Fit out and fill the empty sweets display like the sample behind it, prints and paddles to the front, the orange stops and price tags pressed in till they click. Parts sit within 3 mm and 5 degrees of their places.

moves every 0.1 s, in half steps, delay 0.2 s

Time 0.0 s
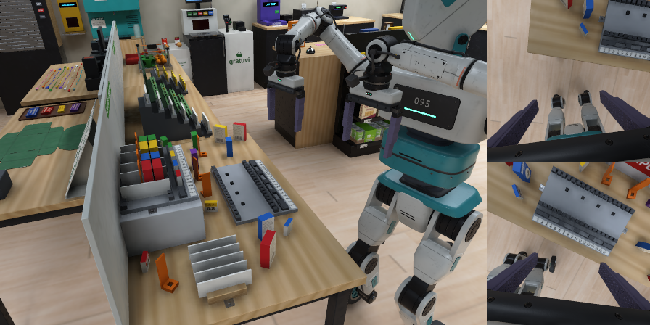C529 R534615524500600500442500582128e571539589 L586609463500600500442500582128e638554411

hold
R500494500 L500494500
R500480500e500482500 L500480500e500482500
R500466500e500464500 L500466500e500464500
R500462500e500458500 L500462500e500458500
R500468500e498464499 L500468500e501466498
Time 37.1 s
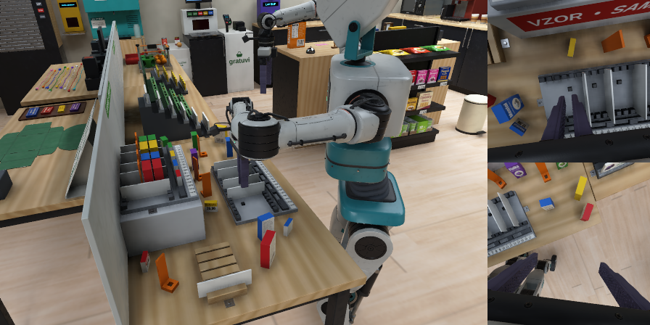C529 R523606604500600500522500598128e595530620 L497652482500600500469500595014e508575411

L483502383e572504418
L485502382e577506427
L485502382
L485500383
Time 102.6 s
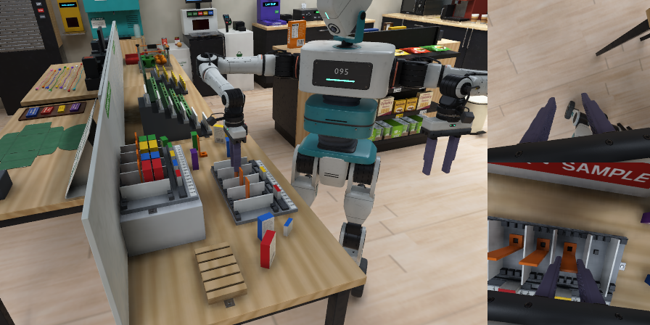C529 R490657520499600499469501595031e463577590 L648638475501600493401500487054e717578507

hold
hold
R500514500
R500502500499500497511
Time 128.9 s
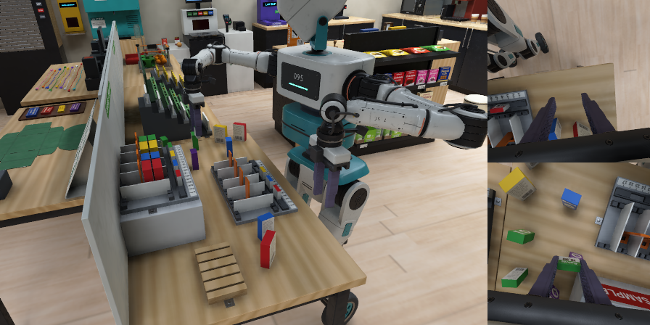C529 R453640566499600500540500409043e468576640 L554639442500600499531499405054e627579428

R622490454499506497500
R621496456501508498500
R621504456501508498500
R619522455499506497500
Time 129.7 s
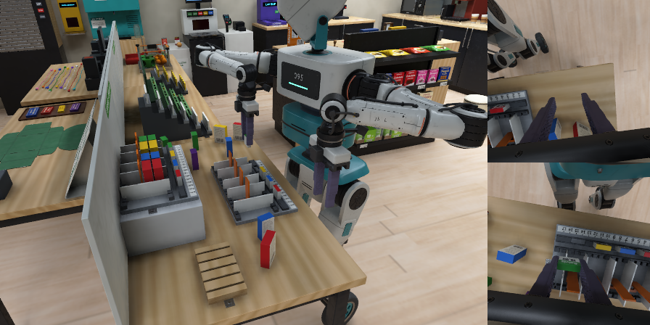C529 R504645548499600501532501405043e459572610 L554639442500600499531499405054e627579428

R514580493
R503546499
R500514500
R500502500
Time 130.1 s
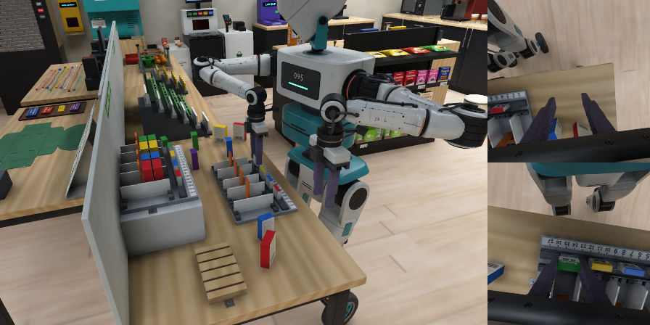C529 R510664545500600500531500405043e459582598 L554639442500600499531499405054e627579428

hold
hold
R498504499
R499510497
R501516498
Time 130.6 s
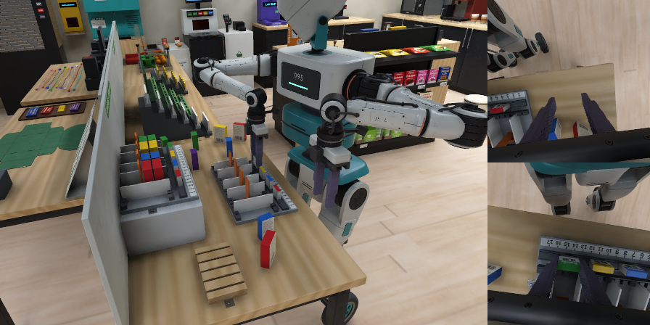C529 R510665545500600500531500405043e459583598 L554639442500600499531499405054e627579428

R500518500
R500520500
R500520500
R500522500
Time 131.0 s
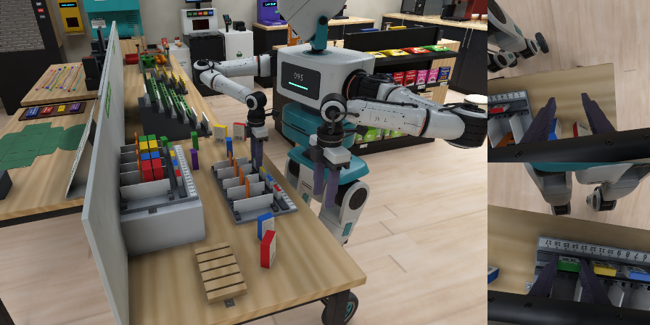C529 R510668545500600500531500405043e459585598 L554639442500600499531499405054e627579428

R500528500500502500500
R500530500
hold
hold
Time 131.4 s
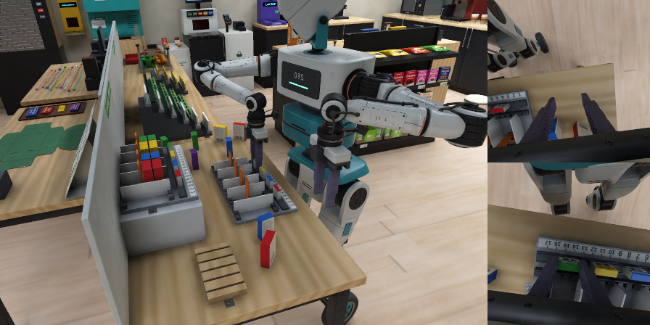C529 R510669545500600500531500405043e459586598 L554639443500600499531499405054e627579428

R500516500
R500504500500502500511
R500500500
hold
hold
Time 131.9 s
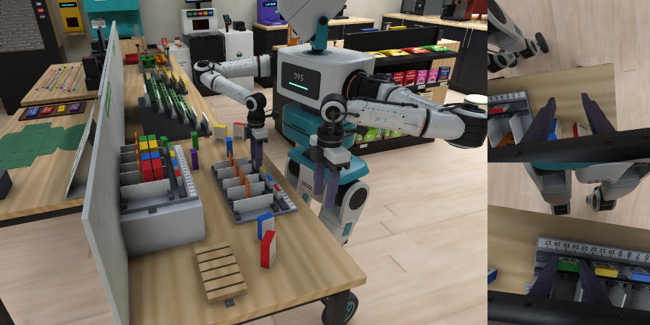C529 R510669545500600500531500405043e459587598 L554639442500600499531499405054e627579428

hold
R500500500500500500500
R500498500
R500492500
R500480500
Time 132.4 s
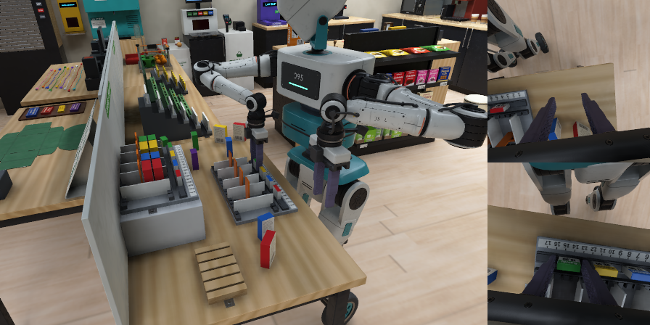C529 R510669545500600500531500405054e459587598 L554639442500600499531499405054e627579428

R500458500e497466501
R495440502
R477442518
R454454539500500500506
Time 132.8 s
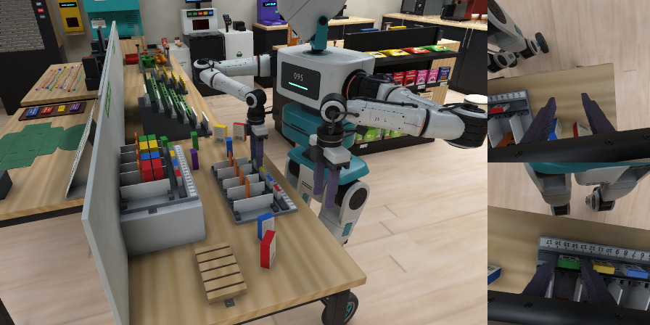C529 R510664545500600499530500405054e458583598 L554639442500600499531499405054e627579428

R432470559
R414484569
R409492575502502501500 L500500500
R409492575e549500621
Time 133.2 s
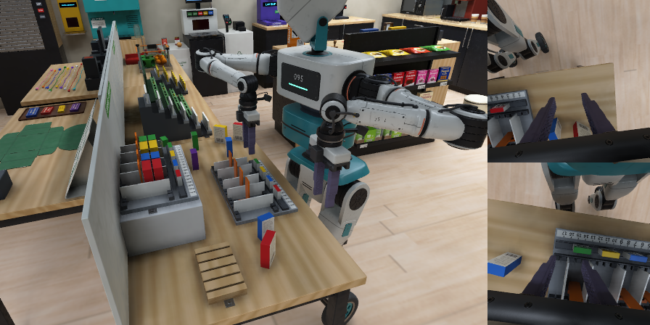C529 R500653553500600499530499405055e460577616 L554639442500600499531500405054e627580428

R409492575502502501500e555500606
R407492574e556506589
R409492575e555508573
R409492575
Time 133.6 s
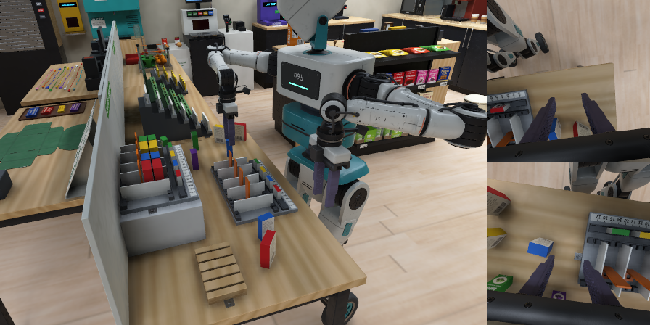C529 R480651569500600499529499404060e471577644 L554638442500600499531500405054e627579428

R409492575502502501500
R408492573
R408496573
R414502569
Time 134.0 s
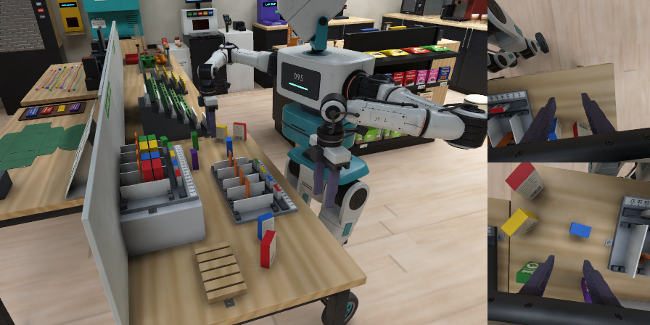C529 R460649586501600499528499404060e482579658 L554639442500600499531500405054e627579428

R434516554
R458528534
R480522515
R494508504
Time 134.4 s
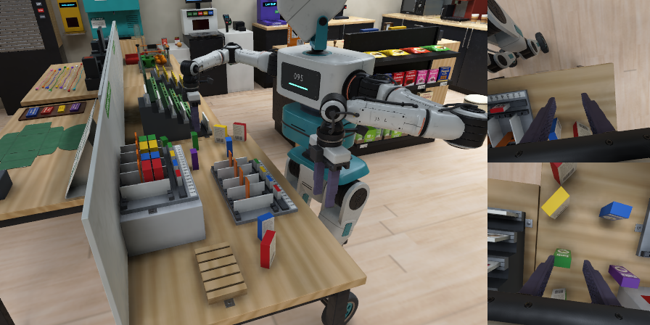C529 R443650601501600499528499404060e486580662 L554639442500600499531499405054e627579428

hold
hold
hold
R499522497500502500500
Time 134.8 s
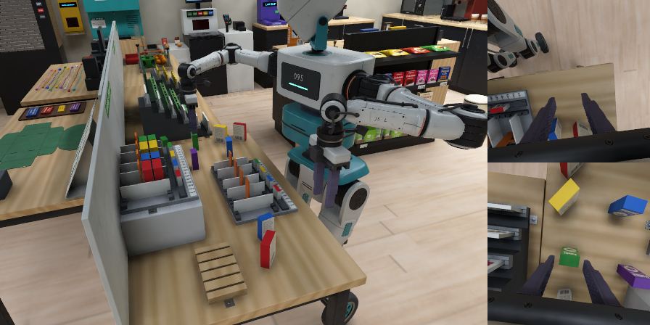C529 R440653603500600500528500404060e486581662 L554639442500600499531499405054e627579428

R499542497499504502500
R499542497
R501532498500500500481
R500516500
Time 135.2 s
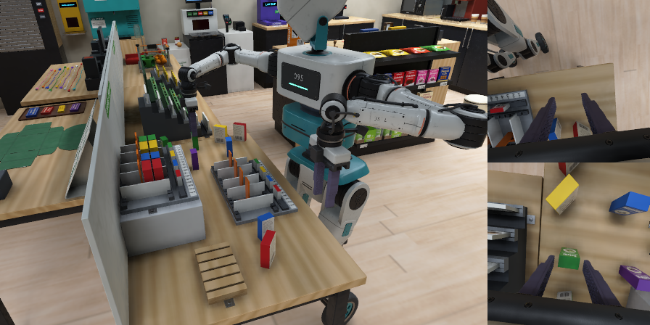C529 R440657603500600500527500404060e486581662 L554639442500600499531499405054e627579428

hold
R500500500
hold
hold
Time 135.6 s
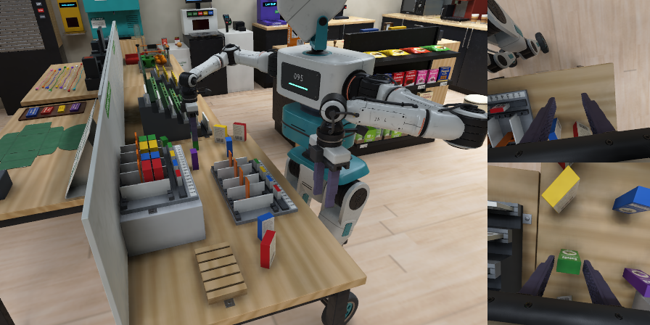C529 R440662603500600500527500404053e485582661 L554639442500600499531499405054e627579428

hold
R500500500500500500497
R500494500
R503468497
R510436487
R526416466
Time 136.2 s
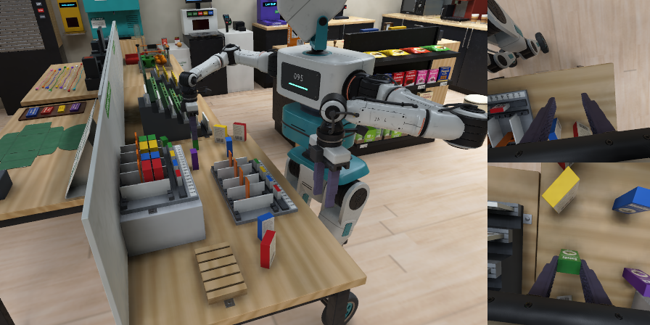C529 R440660602500600500527500404043e485582661 L554639442500600499531499405054e627579428

R543414443500498500500
R559428423e472476470
R568446412501498498500
R573460406
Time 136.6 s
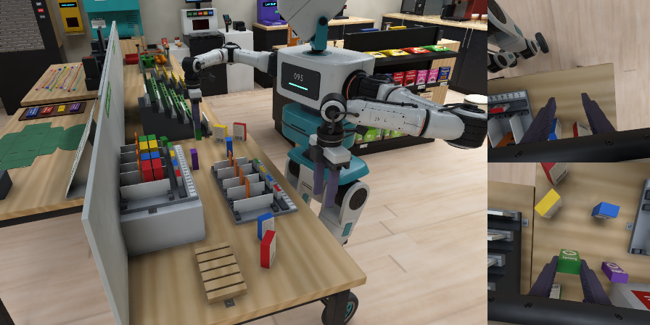C529 R447643593499600500527500404043e484580660 L554639442500600499531499405054e627579428

R574470404
R574474404498498499500
R575474402498496499500e453462415
R576472400
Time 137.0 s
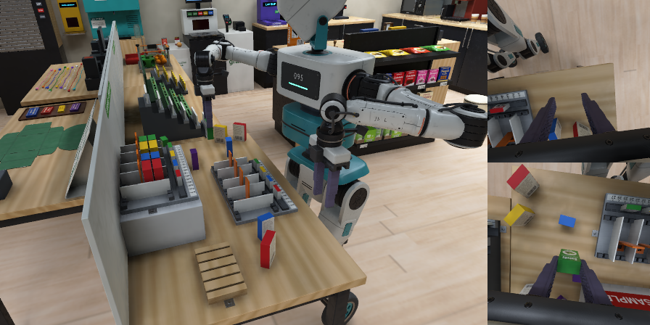C529 R463634572499600500528501404043e474574648 L554639442500600499531499405054e627579428

R575472402
R573478406499498497500
R568486412
R548508436
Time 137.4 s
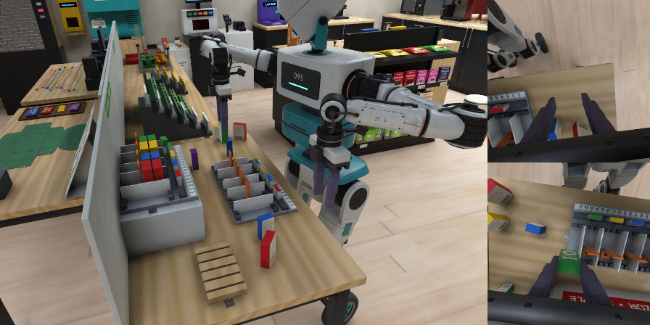C529 R480628551499600501530501405043e464566627 L554639442500600499531499405054e627579428

R529528465
R511522485
hold
hold
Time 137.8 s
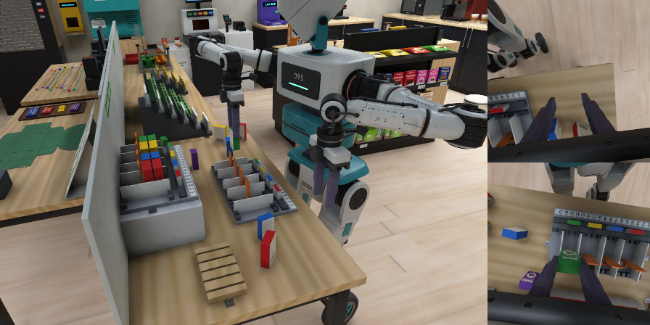C529 R489631539500600501531501405043e461563608 L554639442500600499531499405054e627579428

R498518499
R499538497
R499554497e496520494
R500566500e495524496
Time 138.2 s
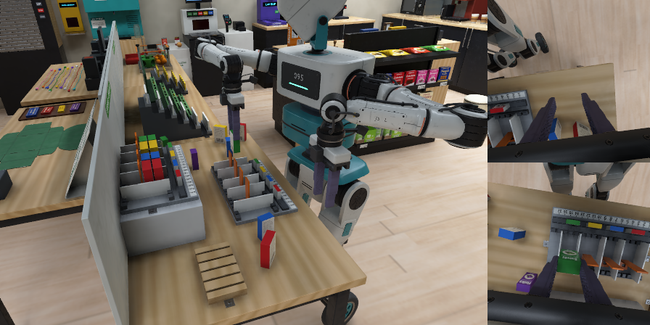C529 R489634538500600500531500405043e460564608 L554639442500600499531499405054e627579428

R500570500
R499570502
R500558500
R500544500
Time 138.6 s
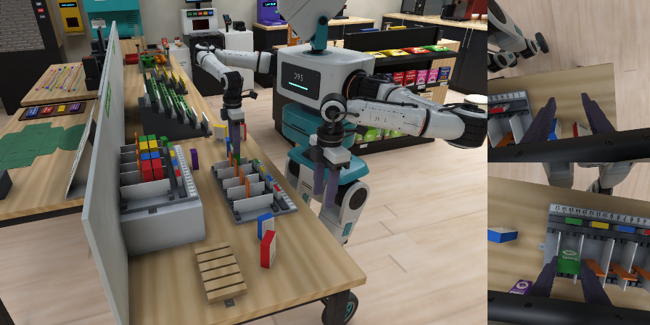C529 R489648538500600500531500405043e459570606 L554639442500600499531499405054e627579428

R500532500
R500522500
hold
R500502500
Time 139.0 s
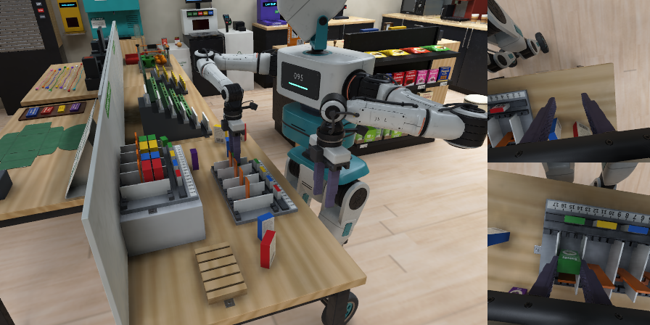C529 R489658538500600500531500405043e459576606 L554639442500600499531499405054e627579428

hold
hold
R500500500
hold
hold
hold
R500500500500500500511
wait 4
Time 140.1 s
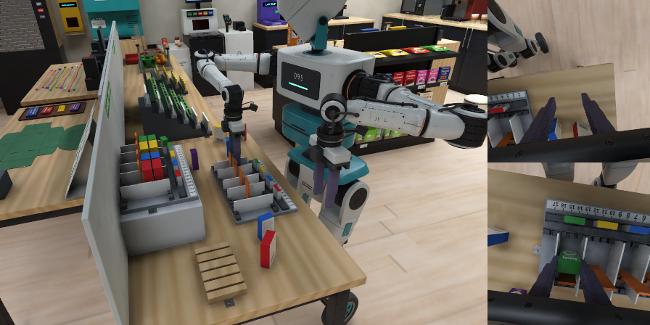C529 R489658538500600500531500405043e459577605 L554639442500600499531499405054e627579428

hold
R500488500
R500456500
R497430501
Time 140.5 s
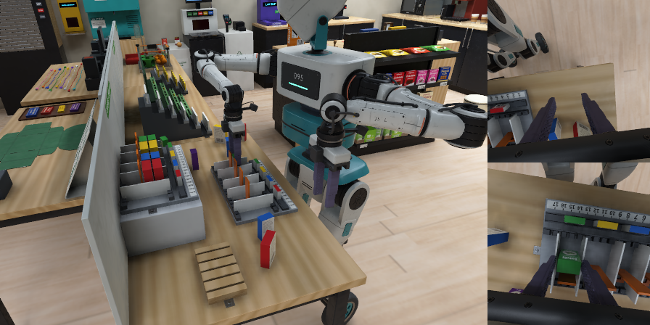C529 R489658538500600500531500405054e459577605 L554639442500600499531499405054e627579428

R490428507
R475444517500498500506
R444468536
R417488553500496500500
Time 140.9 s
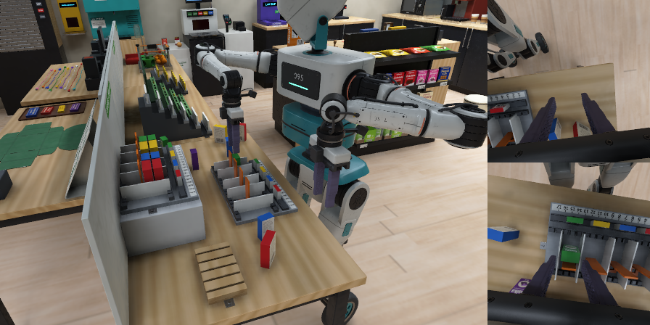C529 R488644539500600500531500405054e459571608 L554639442500600499531499405054e627579428

R407502561500494500500
R403508564502492501500e520512577
R401510565502490501500e522508567
R399510564502490501500e521510556
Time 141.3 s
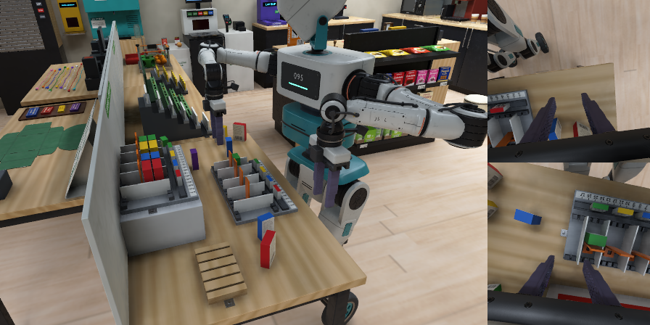C529 R470642551500600499534499406060e462572624 L554639442500600499531499405054e627579428

R401508565502492501500e519514546
R401508565502492501500e517510536
R401508563499490502500e513508525
R400508562499490502500e511506520
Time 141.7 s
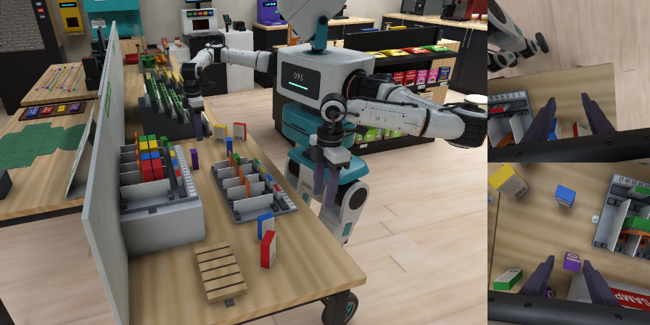C529 R447644566501600500541500409060e467574637 L554639442500600499531499405054e627579428

R401510565501490503500e505504509
R401510563501490503500e497506497
R402512561501492503500e492502488
R412520555501494503500e489508482
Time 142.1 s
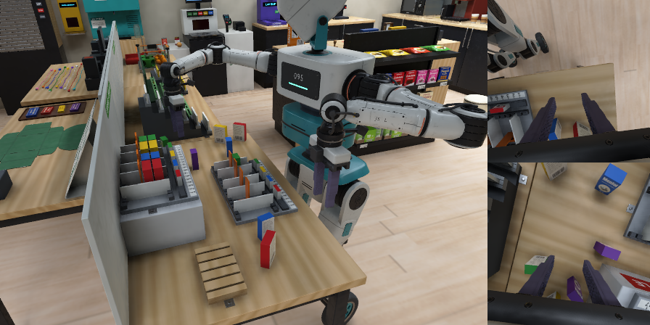C529 R425646580501600500547499412060e469576641 L554639442500600499531499405054e627579428

R436532539e489510482
R461534524
R483520508
hold
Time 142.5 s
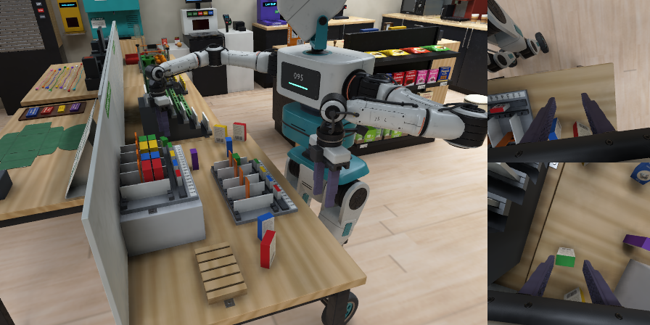C529 R409651591501600500550500413060e467577638 L554639442500600499531499405054e627579428

R501500498
R500498500500500500500
hold
hold
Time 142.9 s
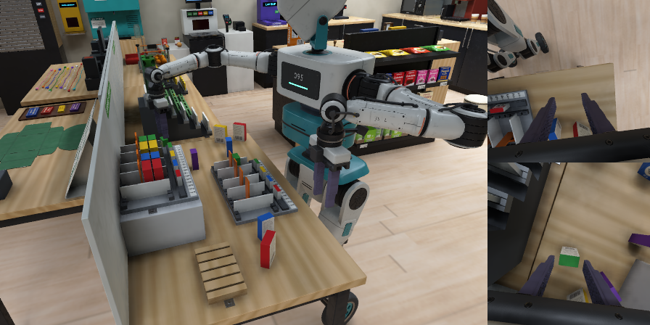C529 R408653592500600500550500414060e467578638 L554639442500600499531499405054e627579428

R499522497
R500542496
R501544498
R500532500500500500481
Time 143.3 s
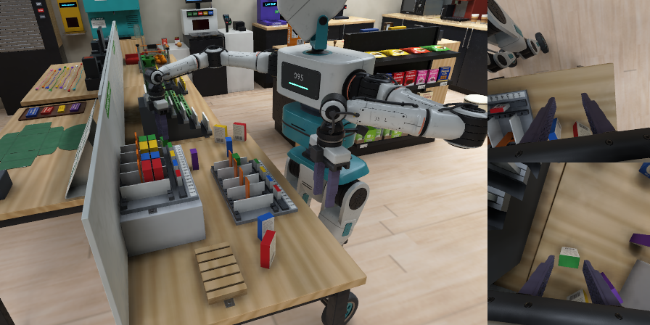C529 R408656591500600500550500414060e467579637 L554639442500600499531499405054e627579428

R500516500
R500506500
hold
hold
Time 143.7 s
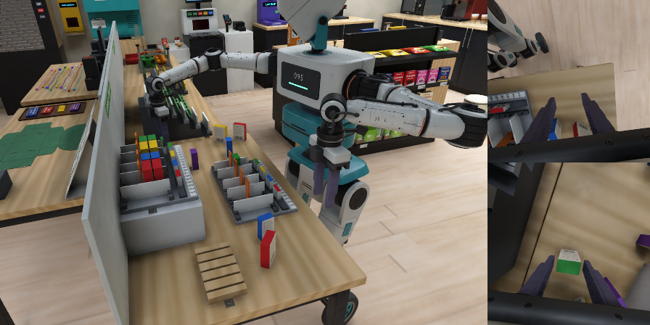C529 R408662591500600500550500414049e466581636 L554639442500600499531499405054e627579428

hold
R500500500500500500497
hold
R503496499
R515474496500496500500
R535450491500486500500
R568448485500466500500
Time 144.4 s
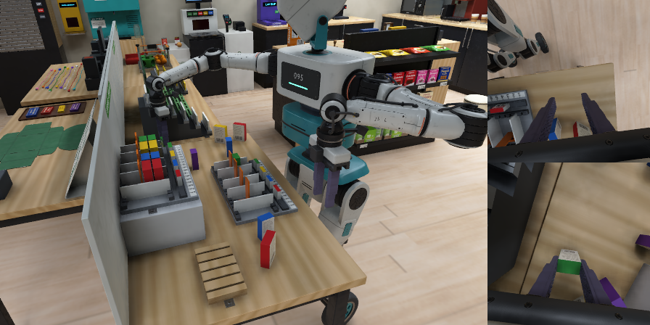C529 R408661591500600500551500414043e466581637 L554639442500600499531499405054e627579428

R593460478500444500500
R595472479500430500500
R586478479501424498500
R580480479501422498500
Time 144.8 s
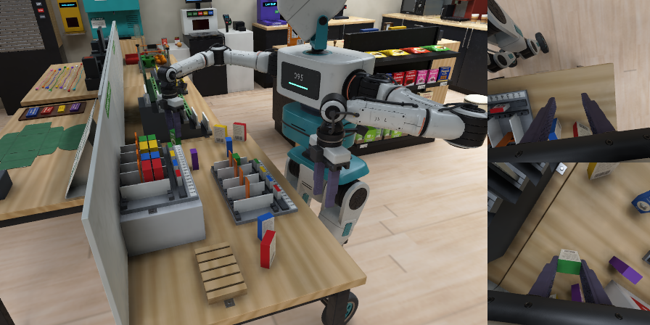C529 R424651587499600500575501434043e471578645 L554639442500600499531499405054e627579428

R578482478501422498500
R578482474499422497500
R577482471499422497500e504488502
R576480468501424498500
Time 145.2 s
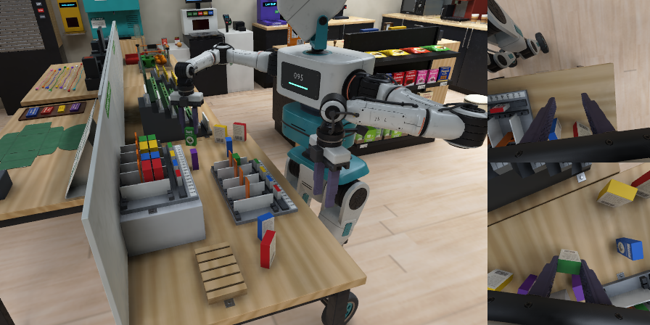C529 R442646582499600500599501488043e475578650 L554639442500600499531499405054e627579428

R573480465501424498500
R570482461501424498500
R567482458501424498500
R565480453501424498500
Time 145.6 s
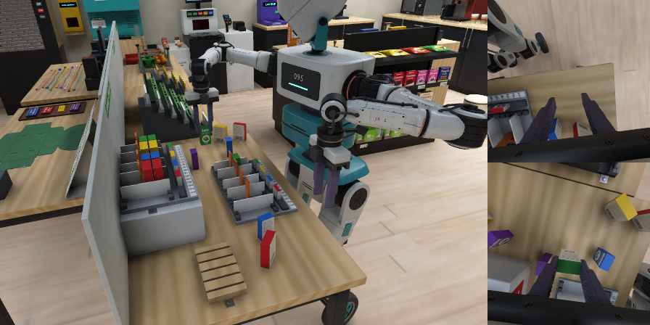C529 R458642575499600500589501546043e474576649 L554639442500600499531499405054e627579428

R564480450501424498500
R561480448501424498500
R559480447499424497500e473480438
R559480443499424497500e474476431
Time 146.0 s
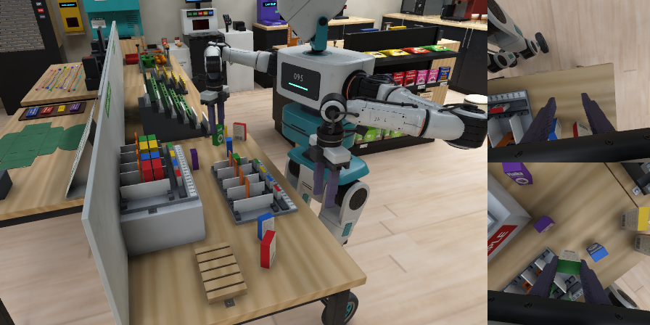C529 R473638564499600501548500588043e469573641 L554639442500600499531499405054e627579428

R560482439498424499500e476476421
R568482432500432500500
R570486428500444500500
R554506443499466497500
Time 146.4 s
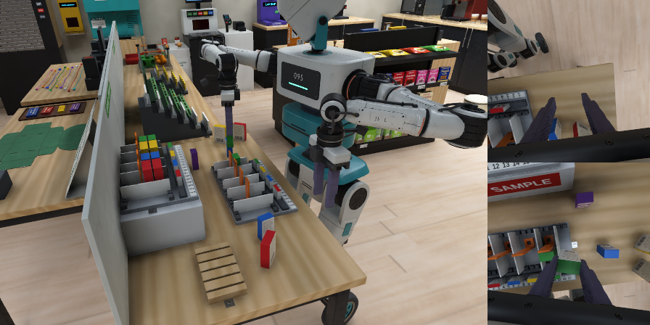C529 R486634551500600500491500600043e463568625 L554639442500600499531499405054e627579428

R533526466498486499500
R515522487498496499500
hold
hold
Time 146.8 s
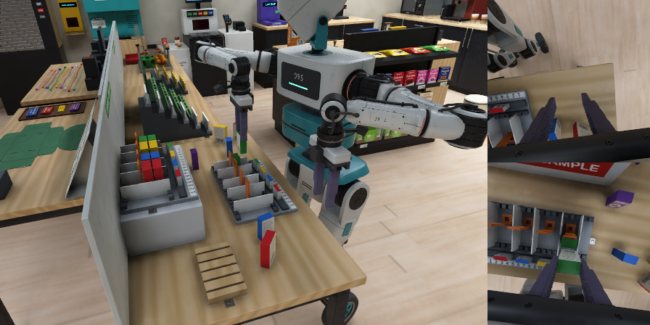C529 R497636541500600501469499595043e460567606 L554639442500600499531499405054e627579428

hold
R500518500
R500538500
R500558500
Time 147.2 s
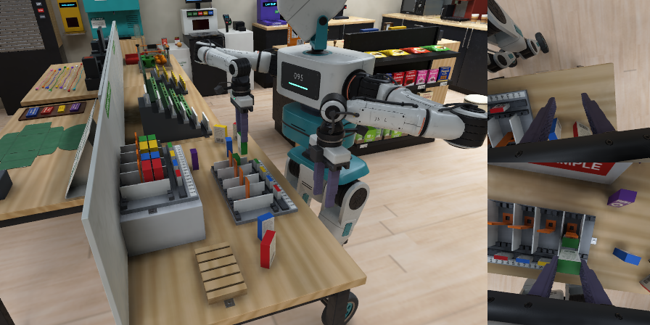C529 R497636541500600500469500595043e460568606 L554639442500600499531499405054e627579428

R500572500e497530492
R500570500
R500556500
R500540500
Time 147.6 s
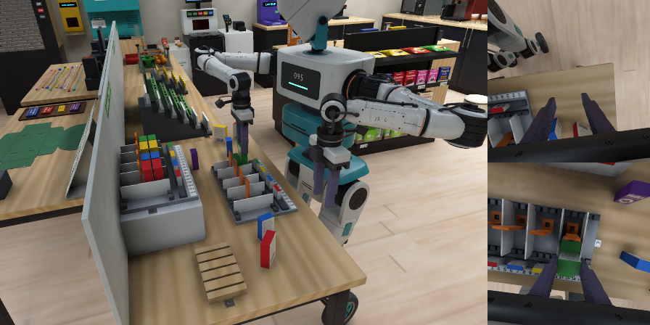C529 R497650541500600500469500595043e459574605 L554638442500600499531499405054e627579428

R499526502
R500514500
hold
hold
